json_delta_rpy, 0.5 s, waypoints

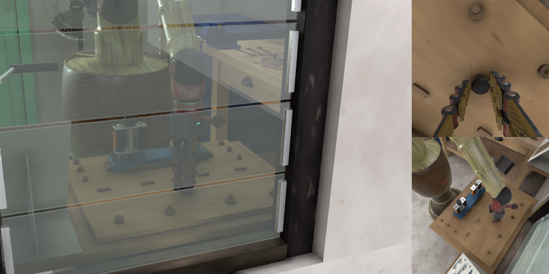R 686 -52 46, 0 0 -100, 60 -80 0, 31. Base. Camera 1772 -566 596, -83 43 -34, 45 89 2

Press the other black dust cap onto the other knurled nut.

{"arm": {"position": {"x": -0.2, "y": 0.0, "z": 0.1}, "grip": 0.01}, "base": {"forward": 0.0, "left": -0.2, "turn_left": 0.0}}
